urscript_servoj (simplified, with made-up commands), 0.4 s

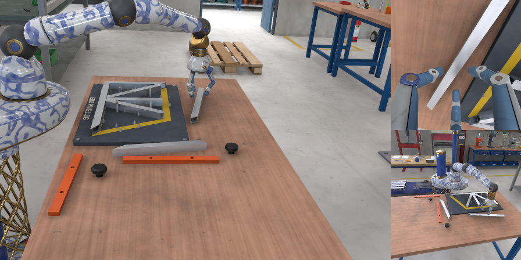R joints 46 67 37 50 -36 71 -137, 599 -333 68, 2 0 -100, -49 87 -1, 56, tips 0 -36 147, 31 17 147, -31 18 147. Torso joints 576. Base. Camera -687 -1162 604, 76 49 -42, 56 -82 6
servoj([0.8112, 1.1688, 0.6511, 0.8709, -0.6199, 1.2351, -2.3929])
rq_move(155)
set_thumb([0.000, -0.036, 0.147])
set_index([0.031, 0.017, 0.147])
set_middle([-0.031, 0.018, 0.147])
set_torso([0.576])
set_base([0.000, 0.000, 0.0000])

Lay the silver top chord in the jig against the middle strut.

servoj([0.8173, 1.1818, 0.6414, 0.9016, -0.6254, 1.1938, -2.3819])
set_index([0.032, 0.018, 0.147])
set_base([0.000, 0.000, -0.0001])
